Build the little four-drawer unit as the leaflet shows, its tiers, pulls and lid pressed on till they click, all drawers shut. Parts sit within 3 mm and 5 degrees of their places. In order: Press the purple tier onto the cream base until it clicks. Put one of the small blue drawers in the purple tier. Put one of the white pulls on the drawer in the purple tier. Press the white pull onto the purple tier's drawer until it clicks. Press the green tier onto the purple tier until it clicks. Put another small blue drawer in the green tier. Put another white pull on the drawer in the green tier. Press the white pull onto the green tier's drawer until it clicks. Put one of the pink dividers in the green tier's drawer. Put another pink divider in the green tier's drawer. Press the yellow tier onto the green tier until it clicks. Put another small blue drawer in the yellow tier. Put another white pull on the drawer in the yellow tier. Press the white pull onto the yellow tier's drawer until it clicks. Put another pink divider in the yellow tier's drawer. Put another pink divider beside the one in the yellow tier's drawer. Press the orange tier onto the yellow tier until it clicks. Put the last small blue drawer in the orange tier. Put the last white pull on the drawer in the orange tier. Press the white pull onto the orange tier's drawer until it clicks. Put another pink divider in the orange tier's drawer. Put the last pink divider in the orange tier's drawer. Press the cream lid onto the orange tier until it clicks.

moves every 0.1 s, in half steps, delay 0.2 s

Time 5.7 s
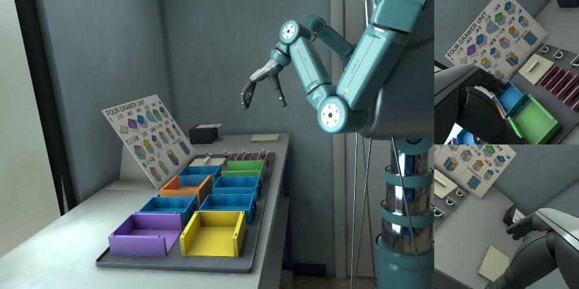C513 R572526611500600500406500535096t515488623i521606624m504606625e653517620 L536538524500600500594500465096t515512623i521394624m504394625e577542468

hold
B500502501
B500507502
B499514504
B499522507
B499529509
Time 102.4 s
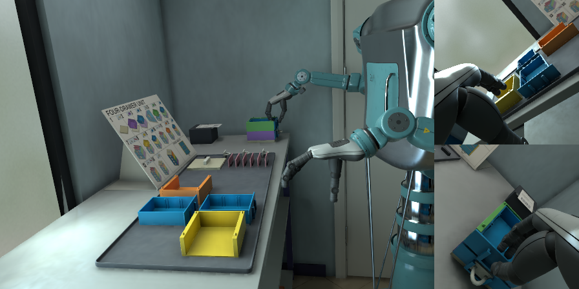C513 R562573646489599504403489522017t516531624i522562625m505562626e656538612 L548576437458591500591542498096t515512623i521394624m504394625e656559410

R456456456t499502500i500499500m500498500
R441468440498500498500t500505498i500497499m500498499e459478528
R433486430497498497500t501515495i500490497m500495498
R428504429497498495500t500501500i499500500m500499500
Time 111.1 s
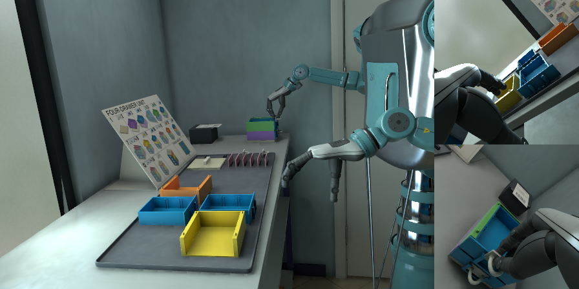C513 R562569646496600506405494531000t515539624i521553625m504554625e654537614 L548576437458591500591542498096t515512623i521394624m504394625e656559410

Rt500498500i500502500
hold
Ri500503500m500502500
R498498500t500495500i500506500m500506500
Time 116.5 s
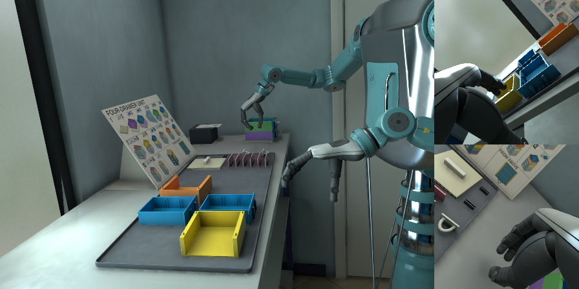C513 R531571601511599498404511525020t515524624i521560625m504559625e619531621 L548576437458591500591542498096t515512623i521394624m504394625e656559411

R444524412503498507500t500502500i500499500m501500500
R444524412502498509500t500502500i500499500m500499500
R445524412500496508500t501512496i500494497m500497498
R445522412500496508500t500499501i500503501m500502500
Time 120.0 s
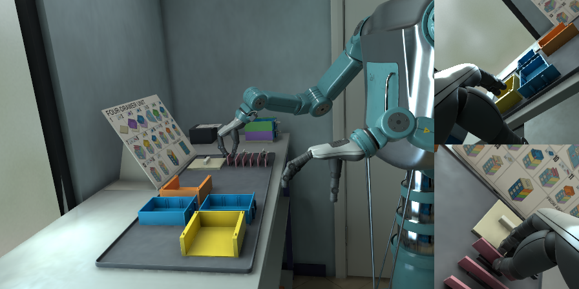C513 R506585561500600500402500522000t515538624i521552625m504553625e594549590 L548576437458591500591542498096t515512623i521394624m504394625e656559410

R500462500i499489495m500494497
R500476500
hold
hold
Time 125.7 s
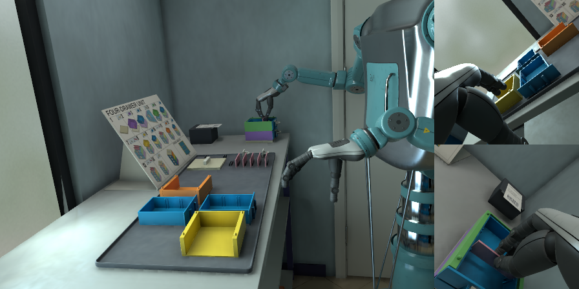C513 R550570649493600506409492540000t516540624i522552625m504554625e644535618 L548576437458591500591542498096t515512623i521394624m504394625e656559410

R500514500t503512496i498491497m501495498
Rt501504499i499497499m500498499
Rt500499500i500501500m500501500
Rt500499500i501501500
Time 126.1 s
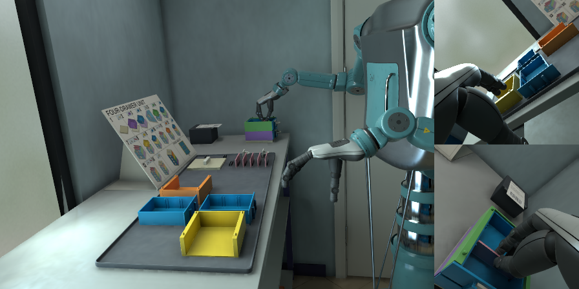C513 R550573649493600506409492540000t516540624i522552626m504554625e644536617 L548576437458591500591542498096t515512623i521394624m504394625e656559410

Rt500499500i501502500m500502500
Rt500498500i500502500m500503500
Rt500498500i500503500m500503500
Rm500501500
Ri500503500m500501500
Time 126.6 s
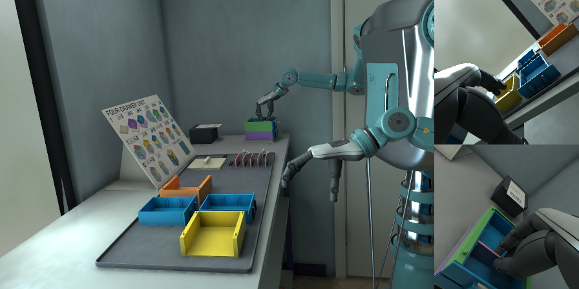C513 R550573649493600505409492540003t515537625i523554626m504556625e644537617 L548576437458591500591542498096t515512623i521394624m504394625e656559410

Ri499502500
R500496500
R498480498
R497462493t500499500i499501500
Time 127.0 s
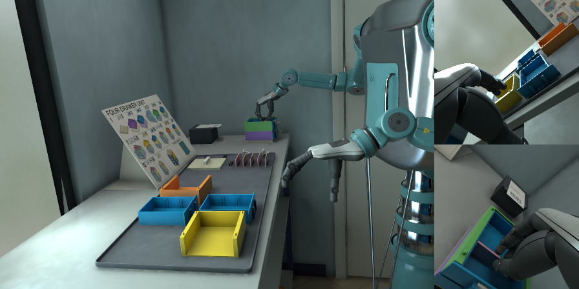C513 R550573649493600505409492540007t515536625i522557626m504558625e644537617 L548576437458591500591542498096t515512623i521394624m504394625e656559410

R489456475500498500500
R480462451498498498500
R471472428498496498500
R463482414498494498500
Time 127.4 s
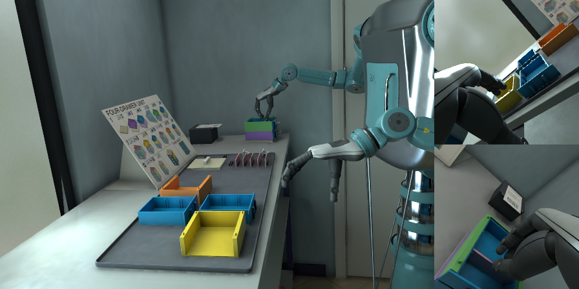C513 R549567647493600505408492539008t515535625i521558626m504558625e643535619 L548576437458591500591542498096t515512623i521394624m504394625e656559410

R460496409498494498500
R460508409498494498500
R460518409498494498500
R458522409497494497500
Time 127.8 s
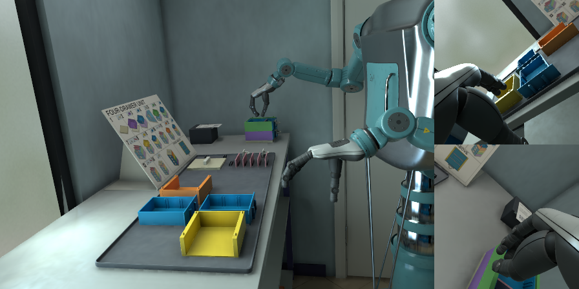C513 R542563630495600505407494536009t515535625i521559626m504558625e637534620 L548576437458591500591542498096t515512623i521394624m504394625e656559410

R460526409496494499500
R460528409498494500500
R460528409498494500500
R460526409498494498500
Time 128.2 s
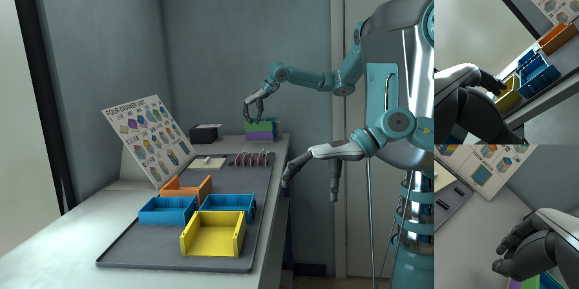C513 R533567610497600503405496532009t515535625i521559626m504558625e627537618 L548576437458591500591542498096t515512623i521394624m504394625e656559410

R460526409498494498500
R460524409498494500500
R462524410498494500500
R462524410498494498500
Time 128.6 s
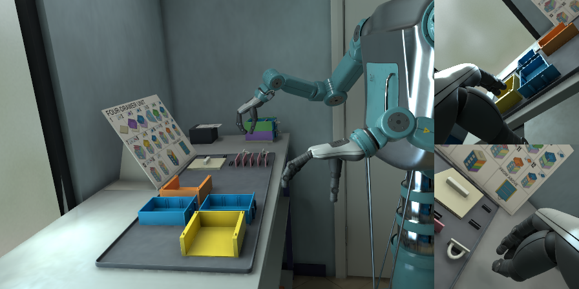C513 R525573591498600502404498528009t515535625i521559626m504558625e615545609 L548576437458591500591542498096t515512623i521394624m504394625e656559410

R462524412498494498500
R463522414498494498500
R470518430498494500500
R479514448498496500500
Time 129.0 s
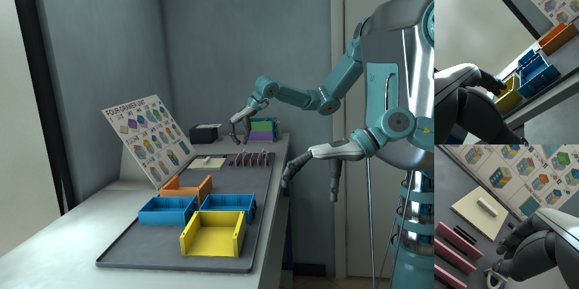C513 R517578571500600501403499524009t515535625i521559626m504558625e603551597 L548576437458591500591542498096t515512623i521394624m504394625e656559410

R489508473
hold
R500500500
hold
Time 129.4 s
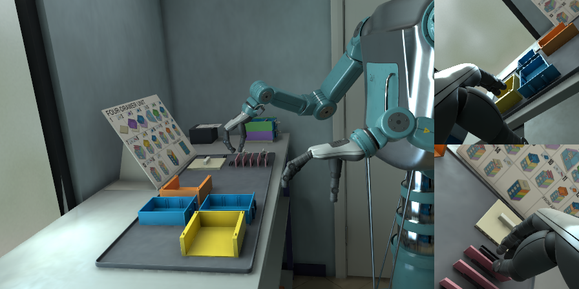C513 R512581560501600500402501522009t515535625i521559626m504558625e597553589 L548576437458591500591542498096t515512623i521394624m504394625e656559410

R500502500
R500514500
R502528500500498502500
R502530500
R502526500
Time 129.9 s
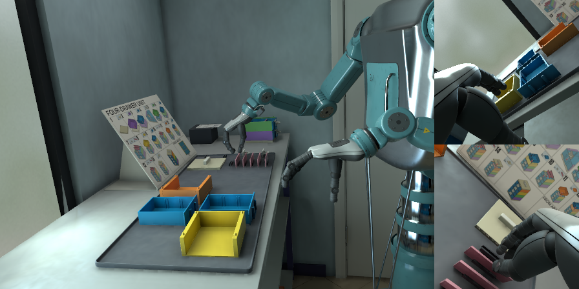C513 R512583560501600500402501522009t515535625i521559626m504558625e598553589 L548576437458591500591542498096t515512623i521394624m504394625e656559410

R500518500
R498512500
hold
hold
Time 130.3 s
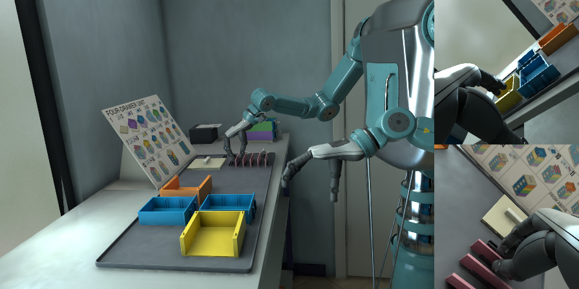C513 R512588560500600500402500521009t515535625i521559626m504558625e600554588 L548576437458591500591542498096t515512623i521394624m504394625e656559410

hold
Rt500506500i500494500m500495500
hold
Rt500506500i500493500m500495500
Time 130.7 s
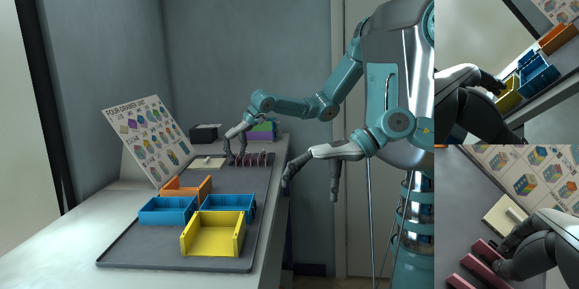C513 R512589560500600500402500521009t515535625i521559626m504558625e600554588 L548576437458591500591542498096t515512623i521394624m504394625e656559410

Rt500504499i500496499
R500494500t501507498i500495498m500498499
R500482500t501513495i499491496m501497498
R500470500t502517493i499489495m501495497
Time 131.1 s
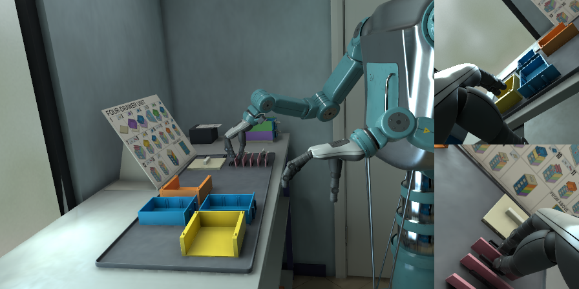C513 R512589560500600500402500521000t515539625i521553626m504554626e600554588 L548576437458591500591542498096t515512623i521394624m504394625e656559410

R500462500
R500460500t502516494i499489496m500494498
R500458500
R500468500
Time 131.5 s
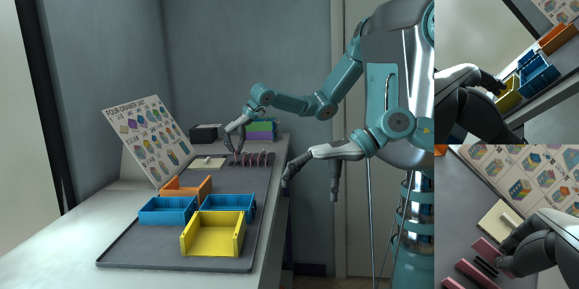C513 R512582560499600500402499521000t515540624i521553625m505554625e599553589 L548576437458591500591542498096t515512623i521394624m504394625e656559410

R500484500
hold
hold
R507492524500502498500
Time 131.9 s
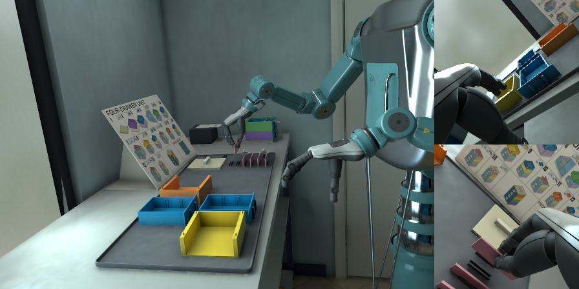C513 R512577560500600500402500521000t515540624i521552626m504553625e596552589 L548576437458591500591542498096t515512623i521394624m504394625e656559410

R516486549501502496500e517484536
R525480573499502496500e525478553
R528474586499502496500
R529472592499504494500
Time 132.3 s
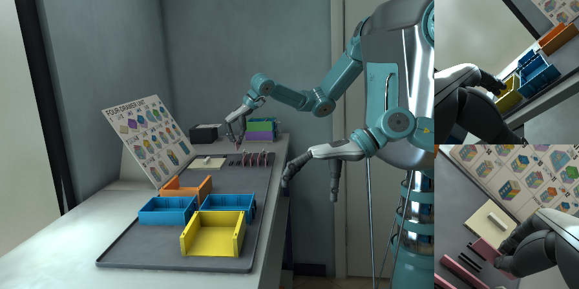C513 R514575566501600500402501522000t515540624i521552626m504553625e598550593 L548576437458591500591542498096t515512623i521394624m504394625e656559410

R529472594499504494500
R528472596499504494500
R528470596501504494500
R526470596501504494500
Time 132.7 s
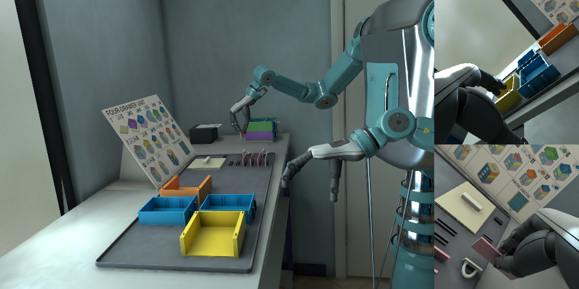C513 R521569586505600499403505524000t515540624i521552626m504553625e605545605 L548576437458591501591542498096t515512623i521394624m504394625e656559410

R524472595499504494500
R524474597499504494500
R524474597501504494500
R525480600501504494500
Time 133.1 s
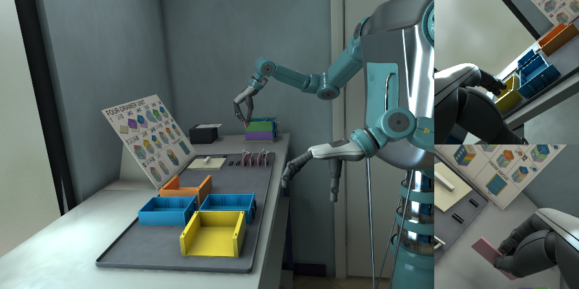C513 R526563607509600499404509527000t515540624i521552626m504553625e612538614 L548576437458591501591542498096t515512623i521394624m504394625e656559410

R525488600499504494500
R525498600499504494500
R528508598501504494500
R528518596501504494500
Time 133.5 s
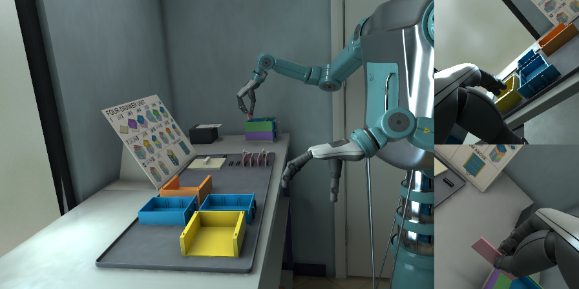C513 R532559628513599498405513529000t515540624i521552626m504553625e617530621 L548576437458591501591542498096t515512623i521394624m504394625e656559410

R525524590
R519524572500502498500
R515522552501502496500
R508512528
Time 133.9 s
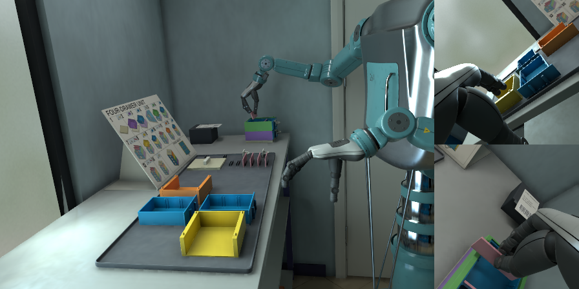C513 R537563648517599498406517531000t515540624i521552626m504553625e620527623 L548576437458591501591542498096t515512623i521394624m504394625e656559410

R502504509
hold
hold
R498506498
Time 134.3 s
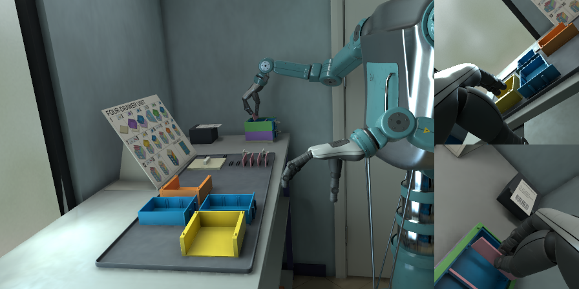C513 R539565653518598498407518532000t515540624i521552626m504553625e619526624 L548576437458591500591542498096t515512623i521394624m504394625e656559410

R497510497
R498512500
R500512500
R500512500
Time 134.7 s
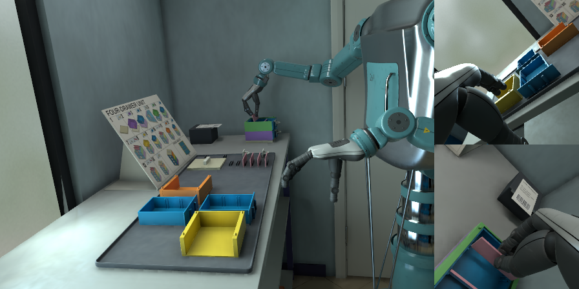C513 R539567653518598498407518532000t515540624i521552626m504553625e619526623 L548576437458591500591542498096t515512623i521394624m504394625e656559410

R498510500
R496506501
R496504501501500504500
R500504500505500513500
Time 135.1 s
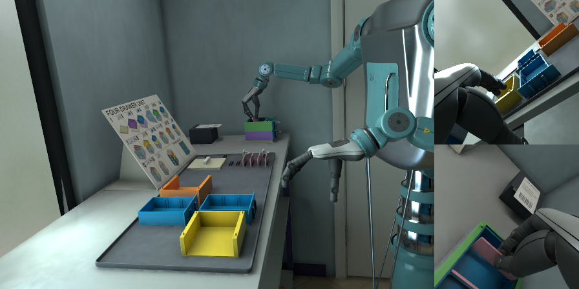C513 R539569653518598498407518532000t515540624i521552626m504553625e619527623 L548576437458591500591542498096t515512623i521394624m504394625e656559410

R507504495509500524500
R513506495511500533500m500494496
R515508495511500533500
R511510496507500522500
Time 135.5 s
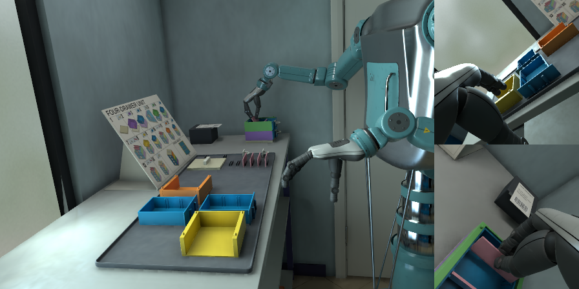C513 R539569652506600502406505533000t515540624i521553626m504553626e624530622 L548576437458591501591542498096t515512623i521394624m504394625e656559410

R506510499504500511500
hold
R500502500
hold
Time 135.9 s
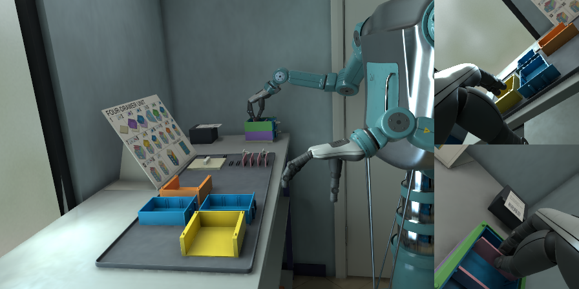C513 R540571652492599507406490532000t515540624i520552626m503553625e634536618 L548576437458591501591542498096t515512623i521394624m504394625e656559410

hold
R500512500
R498522500
R498522500
R498512502t501512496i500492497m501496498
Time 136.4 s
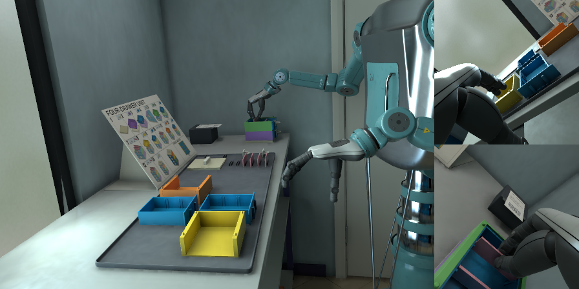C513 R540572652492599507406490532000t515540624i520552626m503553625e634537618 L548576437458591500591542498096t515512623i521394624m504394625e656559410

Rt500504499i500498499m500499500
R498504500t500500499i500501500m500501500
Rt500499500i499502500m500502500
Rt500499500i500503500m500503500
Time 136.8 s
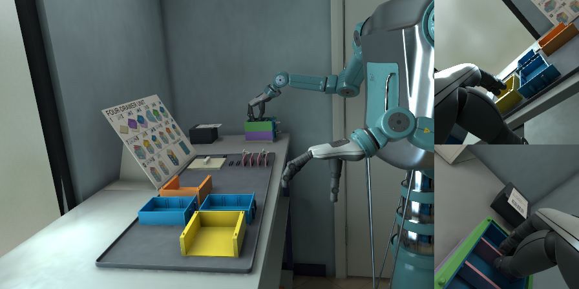C513 R540575652492599507406490532000t515539625i521552626m504553625e634538617 L548576437458591500591542498096t515512623i521394624m504394625e656559410

Rt500499500i500503500m500503500
Rt500498499i500504500m500503500
Rt501498499
Rt501498499
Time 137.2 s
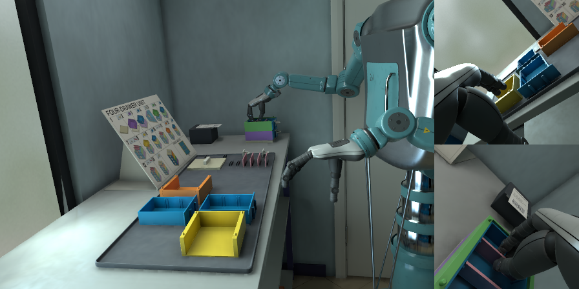C513 R540575652492599507406490532004t514536625i520555626m504556625e634538617 L548576437458591500591542498096t515512623i521394624m504394625e656559410

Rt501499500i500502500
R500496500t500500501
R500478498
R501460496500498500500t500497501i501504500m500504501
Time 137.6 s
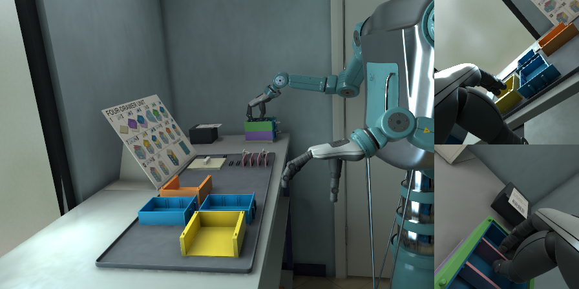C513 R540575652492599507406490532008t515534624i520558626m504558625e634538617 L548576437458591500591542498096t515512623i521394624m504394625e656559410

R503460484498484500500t500492500i501509500m500510501
R506472471496468499500t500486500i501514500m500515501
R509478457500456498500t500483500i500517500m500517500
R509480449507450497500t500481500i500518500m500518500
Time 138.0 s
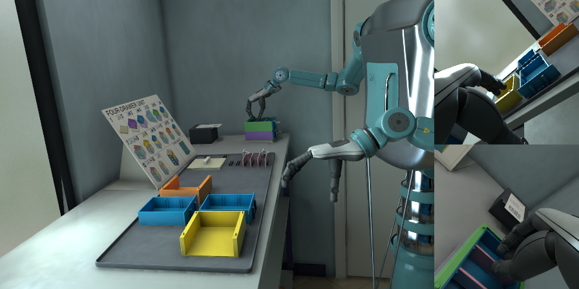C513 R540569650491599506405490528014t515532625i521562626m504561625e635536619 L548576437458591500591542498096t515512623i521394624m504394625e656559410

R509482441515448497500t500481500i500518500m500518500
R512488437523448499500t500481500i500518500m501519500
R512494437530450503500t500481500i500518500m501519500
R512498437535450508500t500482498i500515499m500519499
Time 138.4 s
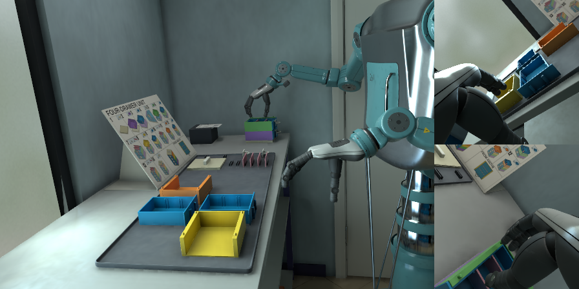C513 R542564640491599508401491493056t515511625i521583626m504583626e638532621 L548576437458591500591542498096t515512623i521394624m504394625e656559410

R511502439534448512500t500482495i500517495m500518496
R513506441532448511500t500483492i500517491m500518492
R512510443524448511500t499487493
R511512441516448510500t499492495
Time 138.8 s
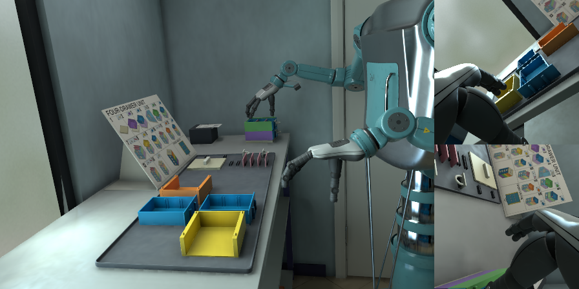C513 R544563627479594527411493455096t515489623i521604625m504606625e644533619 L548576437458591500591542498096t515512623i521394624m504394625e656559410

R511514439507446504500t500495497
R510516437499446496500t501498499
R507516438493446486500t501500500
R504514444489446477500
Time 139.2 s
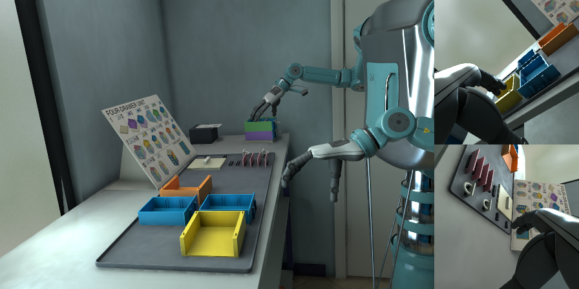C513 R546565615462588528435496424096t514476616i521617617m504618618e648533618 L548576437458591500591542498096t515512623i521394624m504394625e656559410

R502512453488448469500
R500510461492454463500
R499508467494458462500e408476511
R501510469498460463500e407516486
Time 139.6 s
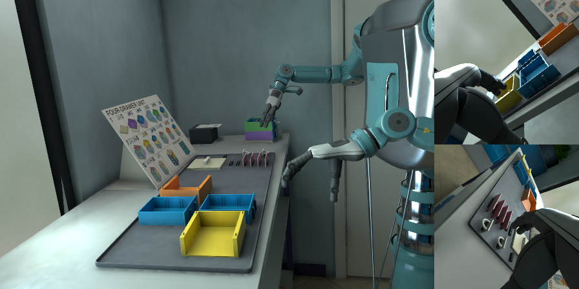C513 R547569601469595508469498405096t515476616i521617617m504618618e637526624 L548576437458591500591542498096t515512623i521394624m504394625e656559410

R499512465500460463500e405540467
R499512457502458462500e400532462
R499512451504454462500e395520457
R498512452507456469500e410506460
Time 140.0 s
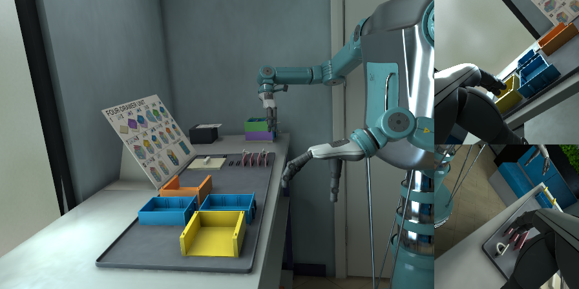C513 R549572594495600500499500400096t515476617i521617617m504618618e617527623 L548576437458591500591542498096t515512623i521394624m504394625e656559411

R500510461507466477500e433498469
R501506478505480487500e463496482
Re485498493
R500502498500498500500
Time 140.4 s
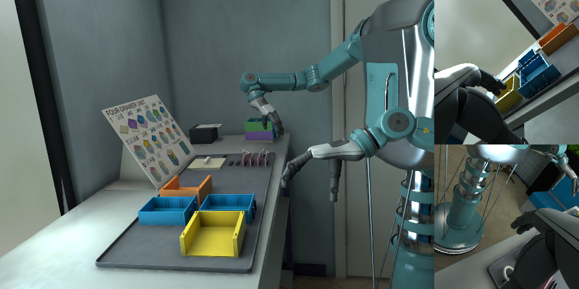C513 R549574585518598506529500404096t515476617i521617617m504618618e599529615 L548576437458591500591542498096t515512623i521394624m504394625e656559411

hold
R500500500
B501501503
B503502510
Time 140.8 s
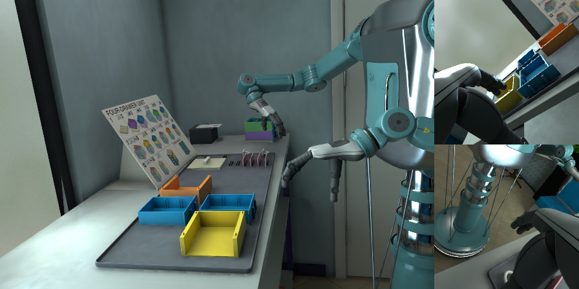C513 R550574584519598507533500406096t515476617i521617617m504618618e597529614 L548576437458591500591542498096t515512623i521394624m504394625e656559410

B506502520
B509503529
B511505538
B513506546
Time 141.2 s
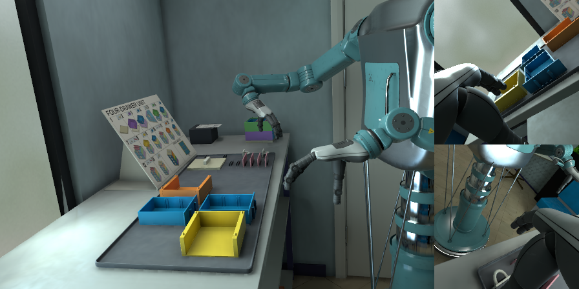C513 R544574579519598508537500407096t515476617i521617617m504618618e592529612 L549576432458591499591542502096t515512623i521394624m504394625e658559410

B515507553
B517508560
B519509566
B520510571
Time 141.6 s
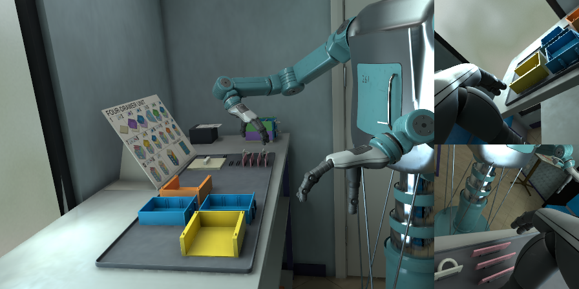C513 R527574560518598511551500414096t515476617i521617617m504618618e571529600 L553576416459591492589542516096t515512623i521394624m504394625e664559410

B521511574
B522511577
B522511579
B522511580
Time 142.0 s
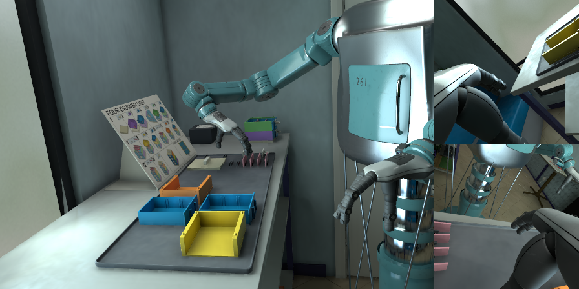C513 R507574527515598514568500427096t515476617i521617617m504618618e542529577 L564576392461591484584542535096t515512623i521394624m504394625e673559411

B523511579
B522510577
B521510574
B520510570
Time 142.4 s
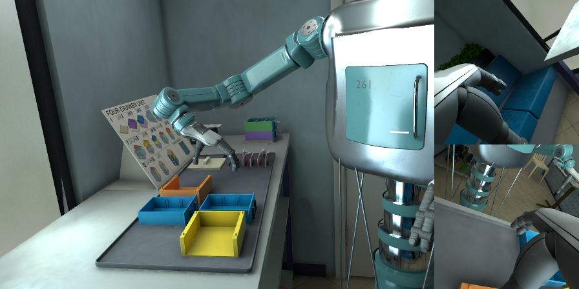C513 R493574487511598518584500446096t515476617i521617617m504618618e515529544 L582576370466591475573542554096t515512623i521394624m504394625e683559415

B519509565
B517508559
B515507553
B513506546
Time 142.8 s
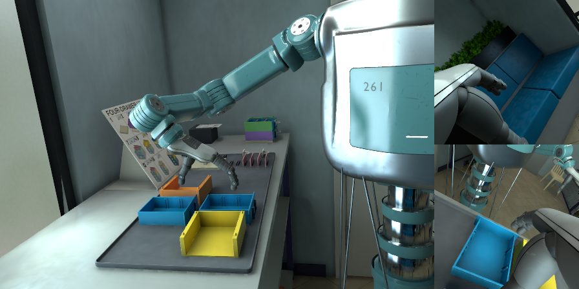C513 R490574450507598520594500465096t515476617i521617617m504618618e499529510 L602576355473591468559542569096t515512623i521394624m504394625e691559421

B510505537
B508504528
B506502520
B503501511
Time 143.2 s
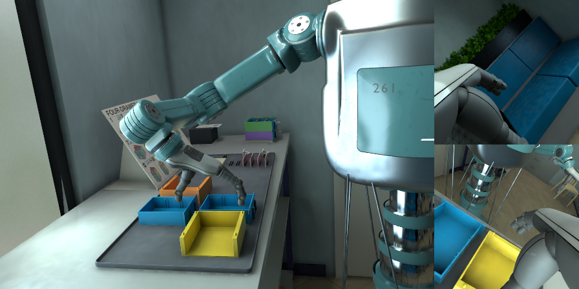C513 R492574428504598520597500478096t515476617i521617617m504618618e493529486 L615576348477591465550542576096t515512623i521394624m504394625e695559425

hold
hold
hold
hold
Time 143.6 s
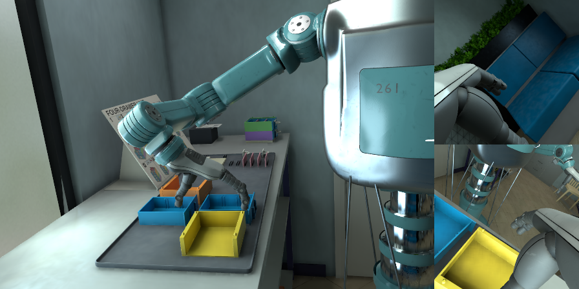C513 R493574423504598520598500480096t515476617i521617617m504618618e491529479 L618576347478591464548542577096t515512623i521394624m504394625e696559427

hold
hold
R500520500e498498498
R500538498e499498496
R500544498e501504494
